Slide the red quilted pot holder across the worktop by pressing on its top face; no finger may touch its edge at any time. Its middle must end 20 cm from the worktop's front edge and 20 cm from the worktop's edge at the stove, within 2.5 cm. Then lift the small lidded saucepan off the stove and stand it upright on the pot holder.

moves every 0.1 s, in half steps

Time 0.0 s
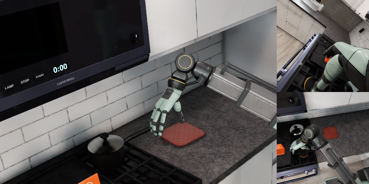C523 R508670557500600500425500433096t515488623i521606624m504606625r487607622e547631571

R498500498
R502504509500504500500t500503501i500497501m500496500r500496500
R505512525500508500500t500507501i500493501m500493500r500493500
R512524555500518498500t500510501i500490501m500490500r500490500
R517538585501526496500t500511500i500490500m500490500r500490500
R523548608501534496500t500510500i500490500m500489500r500490500
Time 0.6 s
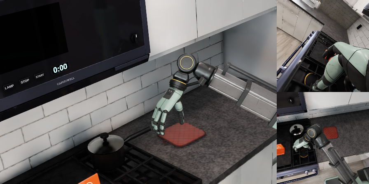C523 R510673564501600500421500439081t515499624i521595626m504596625r488596622e550634575

R526554625501540496500t500510500i500490500m500489500r500490500
R528558631501542496500t500506500i500490500m500489500r500490500
R530560636503544496500t500506500i500496500m500495500r500495500
R531560638503544496500t500505500i500497500m500497500r500496500
R531562638503544496500t500505500i500498500
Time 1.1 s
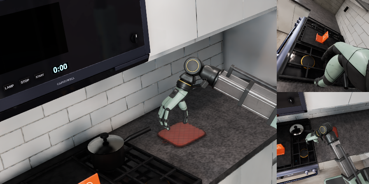C523 R515684589503600499407502463058t515510624i521583626m504583625r488584622e558643591

R531562638503544496500t501513499i500492499m500496499
R529562638503544496500t500501500i500499500m500499500
R529560638503544496500t500497500i500502500
R529560638501544494500
R529560638501544494500
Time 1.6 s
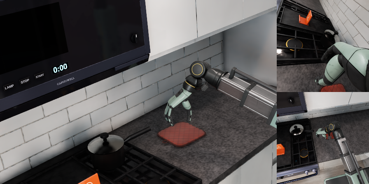C523 R521696616505600498400505492053t515513624i521581625m504581625r488582622e564652608

R529562638501544494500
R529562638503542496500
R530560636503542496500
R530562636503544496500
R528562635503544496500
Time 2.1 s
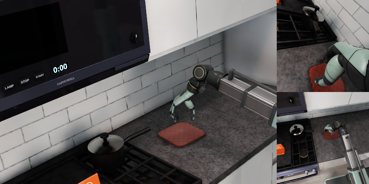C523 R527708643507600496402508521054t515512624i521582625m504581625r488582622e568662625

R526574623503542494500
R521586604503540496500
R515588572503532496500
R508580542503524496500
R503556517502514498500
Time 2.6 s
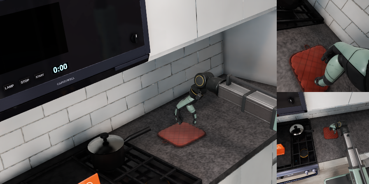C523 R532724662509599495411510544054t515512624i521582625m504581625r488582622e569674637

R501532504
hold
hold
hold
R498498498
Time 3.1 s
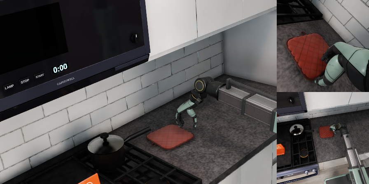C523 R532729663509599495412510547054t515512624i521582625m504581625r488582622e569678636

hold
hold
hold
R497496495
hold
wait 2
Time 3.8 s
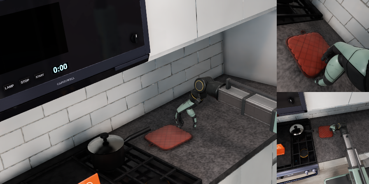C523 R532728663509599495412510547054t515512624i521582625m504581625r488582622e569678636

R498498498500502500500
R487498493500506500500
R472500489500514500500
R447502480500524500500
R427504474500534500500
R416508470500540500500
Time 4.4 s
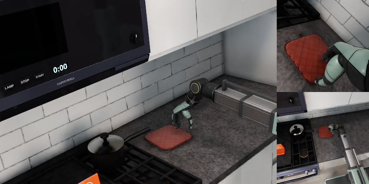C523 R525729661508599494418510556054t515512624i521582625m504581625r488582622e563678633

R416510470500542500500
R429512475500536500500
R446510482502528500500
R468506488502518500500
R483502493
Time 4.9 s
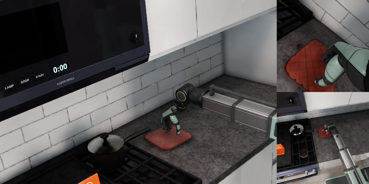C523 R513731657507599492433510573054t515512624i521582625m504581625r488582622e549680626

hold
hold
hold
hold
R500512498
R500524498
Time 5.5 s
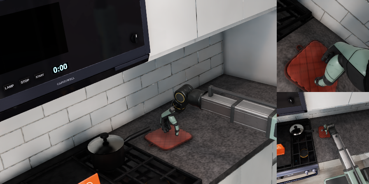C523 R512731656507599493434510574054t515512624i521582625m504581625r488582622e548680626

R500530498
R498528498
R498518498
hold
hold
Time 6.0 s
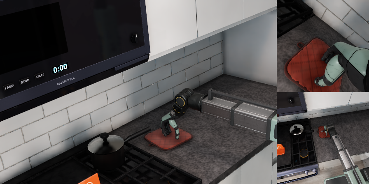C523 R512736656507600493434510574054t515512624i521582625m504581625r488582622e548684626

hold
R505502493
R515504486
R531502473
R548504460
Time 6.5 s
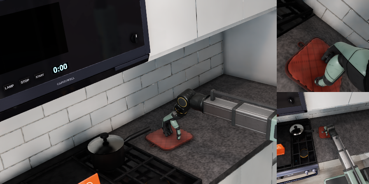C523 R514736654506600493434509574056t515512624i521584625m504582625r488582622e550684624

R565502447498500498500
R577502437i500497500
R582502432
R585504428i500496500
R587504429
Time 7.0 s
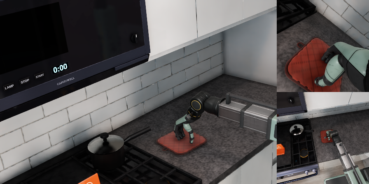C523 R529736643506600493434509574055t515512624i521583625m504581625r488582622e564684613

R587504429
R584502430i500496501
R580502433
R570504442
R555504453
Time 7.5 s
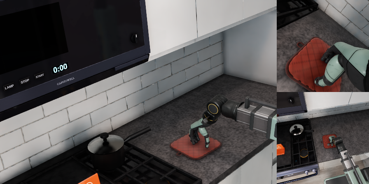C523 R544736631506600493434509574055t515512624i521582626m504582625r488582622e579685601

R536504468
R520504481
hold
R503504494i500498499
hold
hold
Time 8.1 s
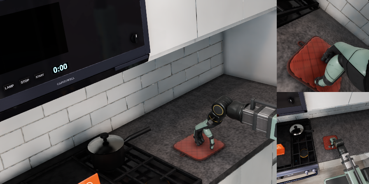C523 R547736628506600493434509574054t515512624i521581625m504581625r488582622e584685597

R501502496i499499500
R501498496
R498484498498500500500
R493462497498502502500
R474432497499506506500i500501500
R452412497498510510500
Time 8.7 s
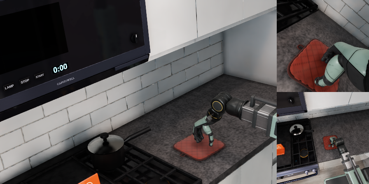C523 R546730628505600492435509575054t515512624i520580625m504582625r488582622e583681597

R419408497497514514500i501502500
R393416496497516516500
R375424495497516518500
R367430493497516518500
R363432493497518518500
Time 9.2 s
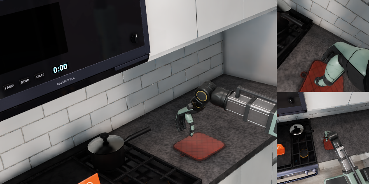C523 R524714628493599490442504582055t515512624i521582625m504582625r488582622e568670598

R363434495497518518500
R363434495497518518500
R363436495497516518500
R365442493497516518500
R374454491497516518500
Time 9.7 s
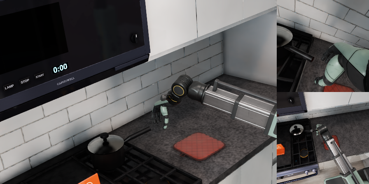C523 R497702627481598489452500588055t515512624i521582625m504582625r488582622e546660598

R394470490497514516500
R418484491497512514500
R449494492
hold
hold
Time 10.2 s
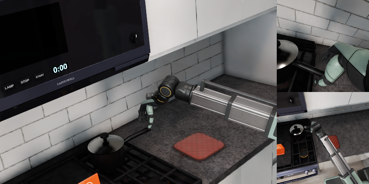C523 R484700626474596489458499591055t515512624i521582625m504582625r488582622e534658597

hold
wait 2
R493508495
R485520491
R472538487
R463554483
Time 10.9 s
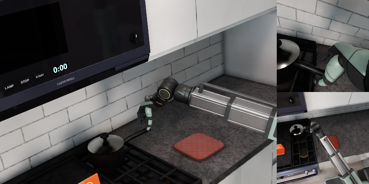C523 R482702625473596489458499591055t515512624i521582625m504582625r488582622e532661596

R453566479
R449574476
R448574476
R449572476
R455562479
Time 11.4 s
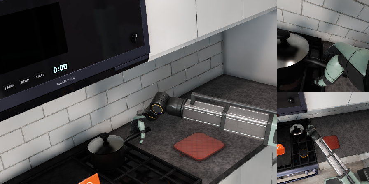C523 R473716621474596489458499591055t515512624i521582625m504582625r488582622e523672593

R463552483
R470540486
R478530490
R485518493
R493510495
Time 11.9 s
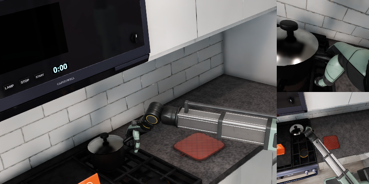C523 R467724619474596489458499591055t515512624i521582625m504582625r488582622e518679591

hold
hold
hold
Ri500489500m500489500r500488500
Ri502492502m499491501r498488501
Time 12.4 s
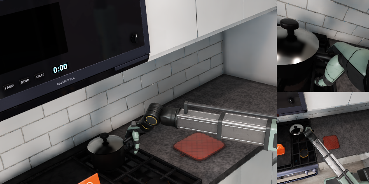C523 R466725619474596489458499591049t515512624i521576625m504576626r487576622e518680591

Ri501484497m500484495r499484497
Ri501484496m501484494r500484495
Ri500484496m501485494r501485495
Ri499485494m501486492r502486493
Ri498485493m500487491r502486492
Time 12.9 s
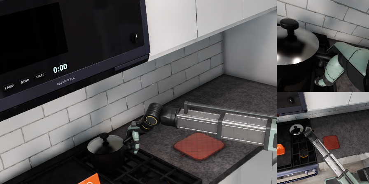C523 R466725619474596489458499591025t515512624i522552619m505552616r488552614e518680591

Ri498486492m500487491r502487492
Ri498487491m500489490r502488491
Ri498488490m500489489r502489490
Ri499491491m500490489r501490489
Ri499494493m501491488r501491489
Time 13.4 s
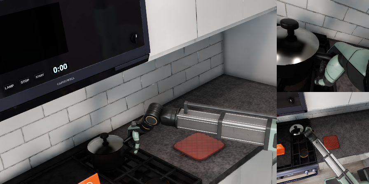C523 R466725619474596489458499591007t515512624i519533605m505534599r491533598e518680591

Ri500497494m501492488r501492488
Ri500498495m500494488r501493488
Ri500499495m500497491r501494489
Ri500499495m500499493r500497491
Ri500499495m500501495r500499493
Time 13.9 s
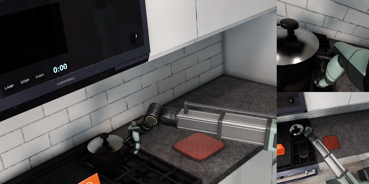C523 R466725619474596489458499591002t515511624i519530596m505527583r492523581e518680591

R500500500i500499495m500502495r500501495
Ri500500495m500502495r500501495
Ri500500495m500502495r500502496
Ri500500495m500502495r500502496
R500500498i500500495m500502496r500502496
Ri500501495m500503496r500502496
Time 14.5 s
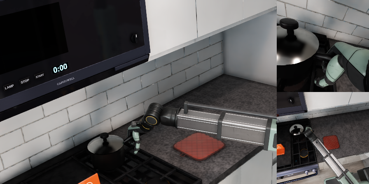C523 R467725619474596489458499591004t515512624i519529586m505531573r492527572e518680591

Ri500501495m500503496r500502496
Ri500501496m500503496r499502496
Ri500501495m500503496r499503496
Ri500501496m500503497r500503496
Ri500502496m500503497r500503496
Ri500502496m500503497r500503497
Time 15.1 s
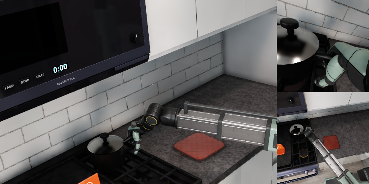C523 R467725619474596489458498591007t515512624i519532578m505536568r491531564e518680591

Ri500502496m500503497r499503497
Ri500502496m500503497r499503497
Ri500502496r499503497
Ri500502495m500503497r500503497
Ri501501495r500504497
R498498500500502502500
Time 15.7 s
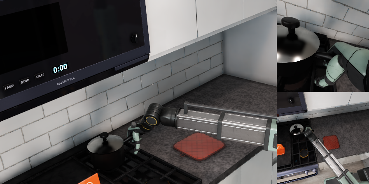C523 R467725619474596490458499591010t515512624i520536571m505537567r490536560e518680591

hold
Ri500502496m500503497
R500496498
Rr500503497
Rm500503497
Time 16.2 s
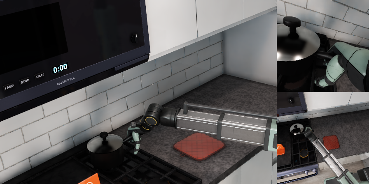C523 R466725619474596490458498591011t515512624i520538570m506538566r490536560e517680591

hold
R500492498r499503497
R500482498501500504500
R500472498501500506500
R500458498502500509500
R500454498502500509500m500503497r500502499
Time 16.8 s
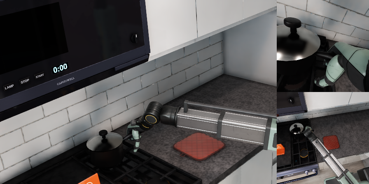C523 R466722619473596491458497591011t515512624i520538570m506538566r490536559e518678590

R503458496502500509500r500503498
R503462496503500507500m500503496r500504498
hold
hold
Rm499503496r500503497
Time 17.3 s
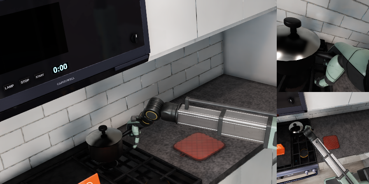C523 R466717619472596492458495591011t515512624i520538570m505538566r491537560e519674589

R500492498499500506500
hold
R502494498499500508500
R502494498
hold
hold
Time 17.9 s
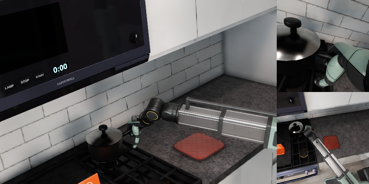C523 R466717619470595492458494591011t515512624i520538570m505538566r491537560e519674590

R516492503
R531492506497500504500
R559490513496500501500
R582490519
R607490524496500501500
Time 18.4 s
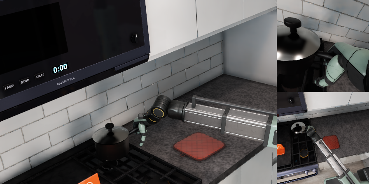C523 R475717621471595491458496591011t515512624i520538570m505538566r491537560e526674591

R627492528498500502500
R641492530
R649494532
R651494532
R653494533
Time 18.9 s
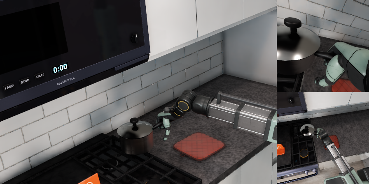C523 R502717627472595490458497591011t515512624i520538570m505538566r491537560e550674595

R653494533
R651496532
R651496532
R651496532
R651494532
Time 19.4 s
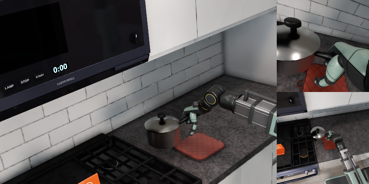C523 R532717634472595490458497591011t515512624i520538570m505538566r491537560e577675599

R651496532
R647510531
R641526530
R623542525
R604550519
